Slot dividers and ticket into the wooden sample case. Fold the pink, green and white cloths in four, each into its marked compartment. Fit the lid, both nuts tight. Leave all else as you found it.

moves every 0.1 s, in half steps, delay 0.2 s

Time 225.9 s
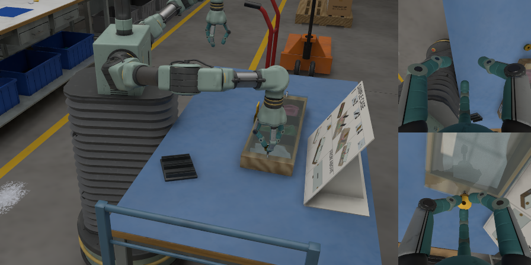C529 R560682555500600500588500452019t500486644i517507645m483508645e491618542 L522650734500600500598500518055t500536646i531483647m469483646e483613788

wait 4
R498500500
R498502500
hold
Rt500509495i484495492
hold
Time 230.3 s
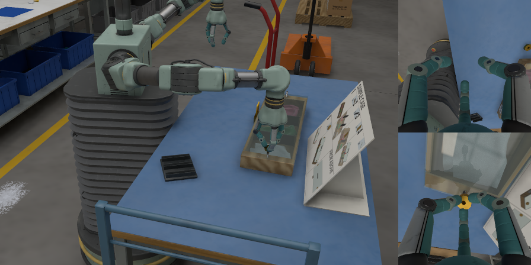C529 R561682555500600500588500452018t500486644i516507645m483508645e491618542 L522650734500600500598500518055t500536646i531483647m469483646e483613788

hold
R495498497
R496496499
R496498499
R494496501
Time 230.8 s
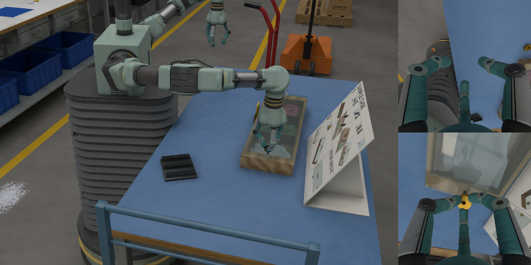C529 R560682555500600500588501452019t500486644i516507645m483508645e491618542 L522650734500600500598500518055t500536646i531483647m469483646e483613788

R497494505
R497498505
hold
R497504503
R498504500
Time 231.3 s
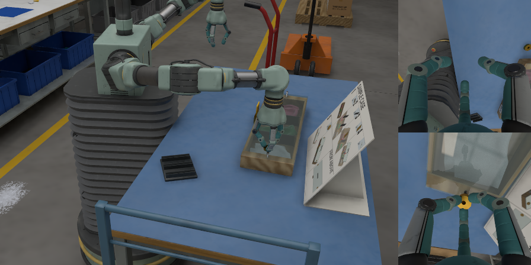C529 R560682555500600500588501452019t500486644i516507645m483508645e491618542 L522650734500600500598500518055t500536646i531483647m469483646e483613788

R498506500
R498506498
R498506498
R498506498i482495491m518491490
hold
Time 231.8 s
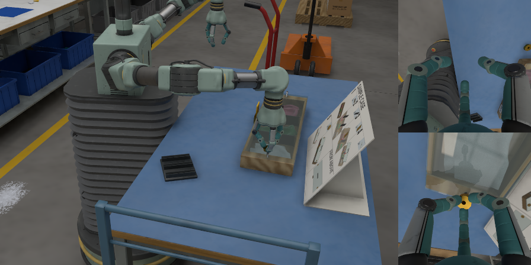C529 R560683555500600500588501452019t500486644i516507645m483508645e491619542 L522650734500600500598500518055t500536646i531483647m469483646e483613788

R496502499
hold
R496504499
hold
R498506498502500498500
hold
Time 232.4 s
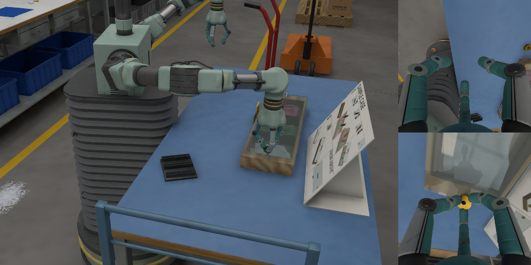C529 R560684555500600500588500452018t500486644i516507645m483508645e491619541 L522650734500600500598500518055t500536646i531483647m469483646e483613788

hold
hold
R498504498
R498498498
hold
hold
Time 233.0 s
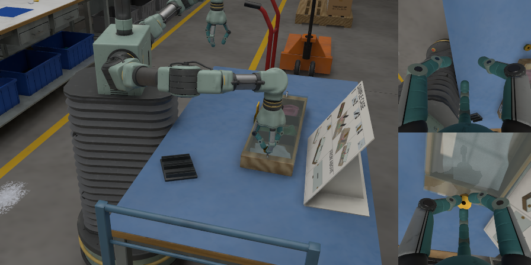C529 R560684555501600501588500452018t500486644i516507645m483508645e490619541 L522650734500600500598500518055t500536646i531483647m469483646e483613788

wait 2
Rt500509496i486496494m514492493
Rt500503499i495499498m505497498
Rt500499500i501500500m499500500
Rt500498500i502501500m498501500
Rt500496500i502502500m498502500
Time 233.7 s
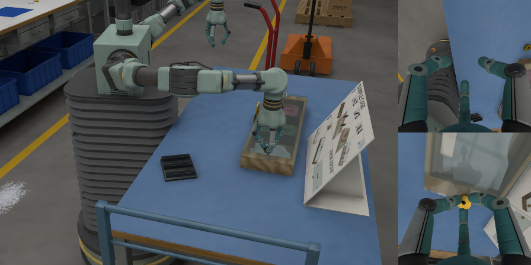C529 R560684555501600501588500452019t500485644i517507645m482508646e490619541 L522650734500600500598500518055t500536646i531483647m469483646e483613788

R498500500t500495500i503502500m497502500
Rt500490502i505505501m496504501
Rt500488503i504505501
Rt500490503
Rt500496501m499502500
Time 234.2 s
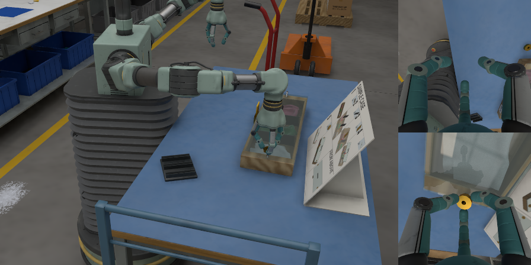C529 R560684555501600501588500452031t500478645i522510646m478511646e490619541 L522650734500600500598500518055t500536646i531483647m469483646e483613788

hold
Rt500501500
Rt500501500
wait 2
R498500500
R500504498
R502510498498500500500
R502516498
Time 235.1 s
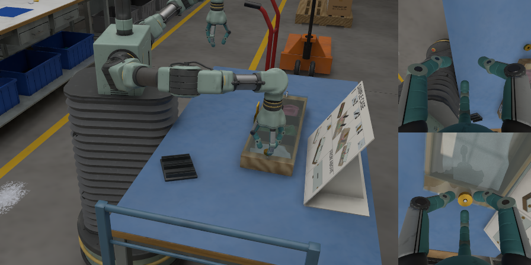C529 R560684555501600501588500452039t500472646i523513646m476514646e490619541 L522650734500600500598500518055t500536646i531483647m469483646e483613788

R500516500
R498512500
R498506500
hold
hold
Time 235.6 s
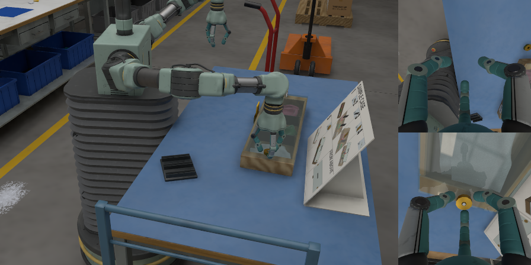C529 R561688555500600500588500452039t500472646i523513646m476514646e491621541 L522650734500600500598500518055t500536646i531483647m469483646e483613788

hold
Rt500504500i497499500m503498500
Rt500505500i496498500m504498500
hold
Rt500505500i496498500m504498500
Rt500504500i496498500m504498500
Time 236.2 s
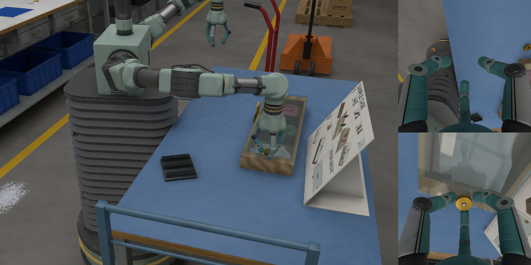C529 R561688555500600500588500452032t500476646i521512646m479512646e491621541 L522650734500600500598500518055t500536646i531483647m469483646e483613788

Rt500503499i497498499m503498499
Rt500511495i487492493m513492493
Rt500516491i480488488m519488488
Rt500515493i482490490m517490490
Rt500515493i482490490m518490490
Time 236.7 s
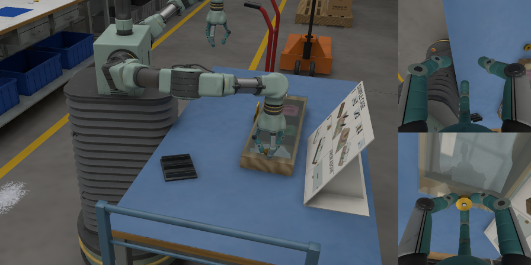C529 R561688555500600500588500452024t500479646i517510646m483510645e491621541 L522650734500600500598500518055t500536646i531483647m469483646e483613788

Rt500516492i481490488m519489488
Ri480490488m520489488
hold
Rt500517492m520488488
Rt500520490i477488485m523486485
R498496498500524500500t500517491i480489487m520488487
R498496498500570500500t500520490i477488485m523486485
R498496498500612500500t500522488i474487482m526485482
R496496501500636500500t500525486i470485479m528483479
R496496501500644500500
R498494500500646500500t500519490i476489485m522485485
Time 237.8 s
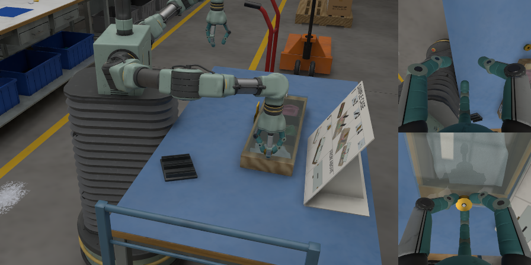C529 R561688555500600500570500428022t500480646i517508645m484510645e491622541 L522650734500600500598500518055t500536646i531483647m469483646e483613788

R498494498500646500500t500516492i479491488m519487488
R496494501500646500500t500518490i477489485m522485485
R496496501500646498500t500516492i480491488m519487488
R496496501500646498500t500519490i477489485m523485485
R496494501500646500500t500516492i479491488m520487488
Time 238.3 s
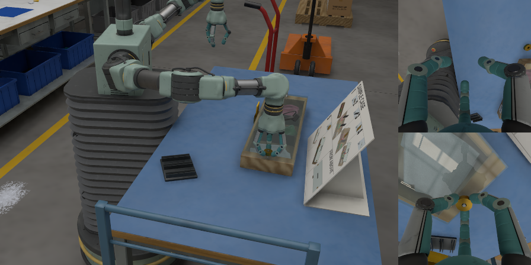C529 R561688555500600500474500403022t500481645i516509645m483510645e491624541 L522650734500600500598500518055t500536646i531483647m469483646e483613788

R498496500500646500500
R498496502500648500500t500518491i478490487m521486486
R498496502500648500500t500516492i480490488m520487487
R498496502500646500500t500517491i478489487m522486486
R498496502500646500500t500520489i475488484m524484483
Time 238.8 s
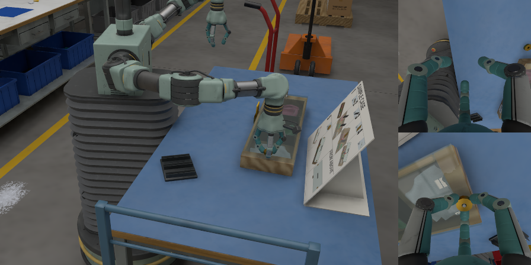C529 R561688555500600500404500473023t500481645i516509645m483510645e491626540 L522650734500600500598500518055t500536646i531483647m469483646e483613788

R498496500500646500500t500522488i473486482m527483481
R498494500500646498500t500523487i471486480m528482479
R498494500500646498500
R498494500500646500500
R500494500500648500500
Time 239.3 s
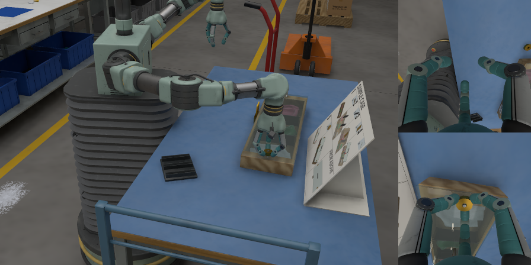C529 R560688555500600500429500570022t500481645i516509645m483510645e491629539 L522650734500600500598500518055t500536646i531483647m469483646e483613788

R500494500500648500500
R500494500500648500500
R500494500500646498500t500521488i472486481m527482480
R500496500500646498500
R500494500500646500500
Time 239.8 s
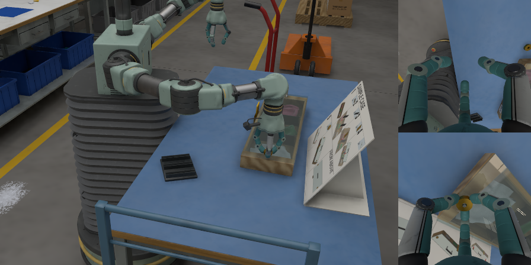C529 R560688555500600500525500597022t500481645i516509645m484510645e491632539 L522650734500600500598500518055t500536646i531483647m469483646e483613788

R500494498500646500500t500511495i484493492m515490492
R500494498500646500500t500501500i499500500m501500500
R500496498500622500500t500499500i501501500m499501500
R498496498500578500500t500498500i502502500m498501500
Rt500497499i502502499m497501499
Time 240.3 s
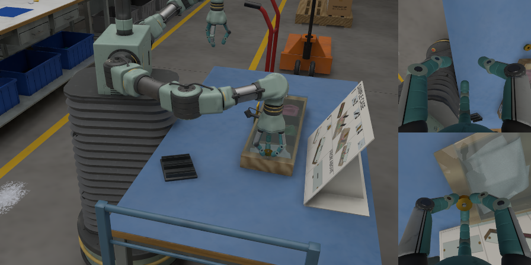C529 R561688555500600500596500528024t500480646i517509645m483510645e492635539 L522650734500600500598500518055t500536646i531483647m469483646e483613788

Rm497501500
Ri501501499
hold
R498498500500492500500t500498501i502502501m498501501
R498498500500454500500t500497501i502502501m497501501
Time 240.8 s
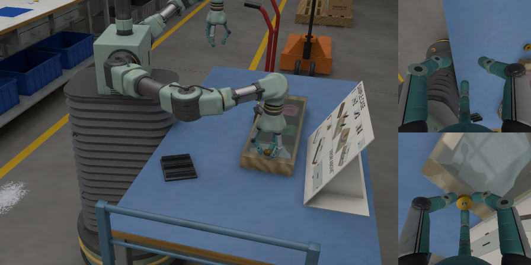C529 R561688555500600500600500494032t500476645i521511645m480512645e492637539 L522650734500600500598500518055t500536646i531483647m469483646e483613788

R498498500500410500500i503502502m497501501
R496498501500374500500
R496496501500360498500
R498496500500354498500
R498496500500354500500m499500500
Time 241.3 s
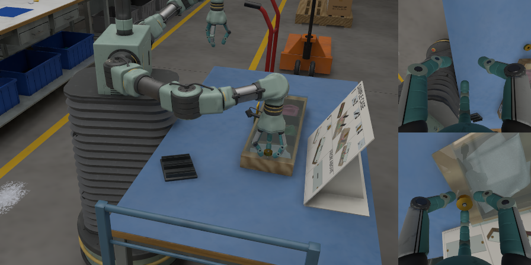C529 R561688555500600500586500551038t500473646i523513647m477513646e491634539 L522650734500600500598500518055t500536646i531483647m469483646e483613788

R498498500500354500500t500499500
R498498500500354500500
R498498500500354500500
R498496500500354500500
R496496501500354500500
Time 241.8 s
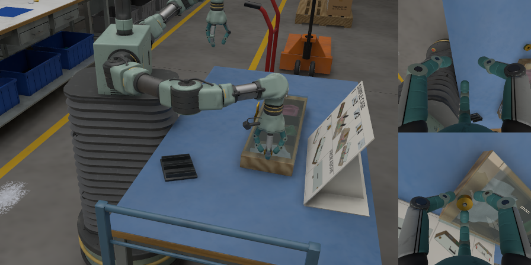C529 R561688555500600500509499600039t500473646i524513647m476513646e491632539 L522650734500600500598500518055t500536646i531483647m469483646e483613788

R498496500500354498500
R496498501500354498500
R498498500500354498500
R498498498498354500500
R498498500498354500500
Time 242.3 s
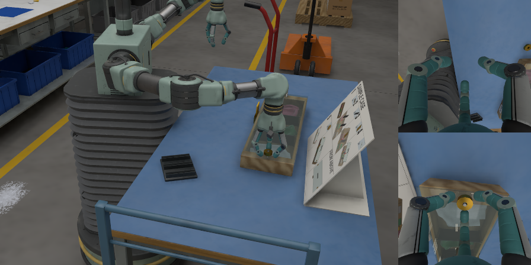C529 R561688555500600500419500558039t500472646i524513647m476513646e491628540 L522650734500600500598500518055t500536646i531483647m469483646e483613788

R498496500500352500500
R496496501500352500500
R498496500500354500500
R498496500500354500500
R498498500500354500500
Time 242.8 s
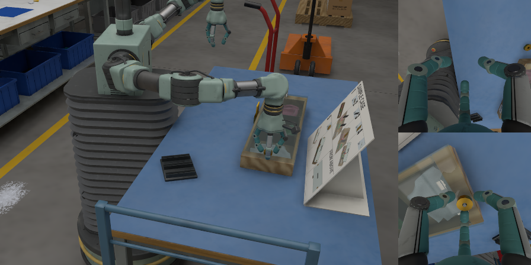C529 R561688555500600500409500459039t500472646i524513647m476513646e491626540 L522650734500600500598500518055t500536646i531483647m469483646e483613788

R498498500500354500500
R496498501500354500500
R498496500500354500500
R498498500500354500500
R498498500500354500500t500503500i496498500m503498500
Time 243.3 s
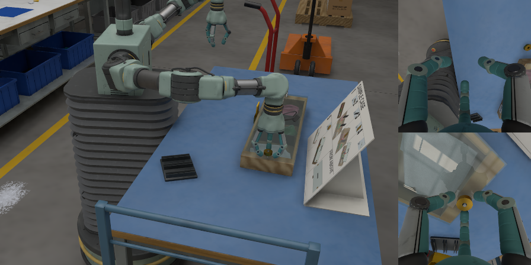C529 R561688555500600500490500401039t500472646i524513647m476513646e491623541 L522650734500600500598500518055t500536646i531483647m469483646e483613788

R498498500500354500500t500504500i495497500m504498500
R498496498500360500500m504498500
R498496498500400500500t500504500i495497499m504498500
R496498499500444500500t500504501i497498500m504498500
R496498501
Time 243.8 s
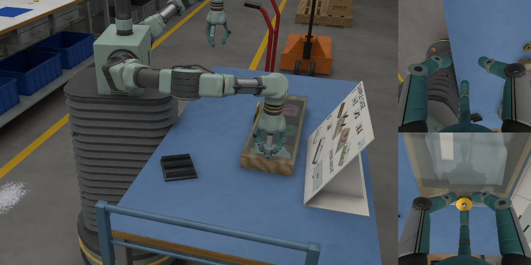C529 R561688555500600500583500445030t500477646i519511647m480511646e491621541 L522650734500600500598500518055t500536646i531483647m469483646e483613788

Rt500504498i494497497m506497497
Rt500511494i484491491m515491492
Rt500515492i479488487m520489488
R498496500500526500500t500512494i483490490m516491491
R498496500500570500500t500513494i481489489m518490490
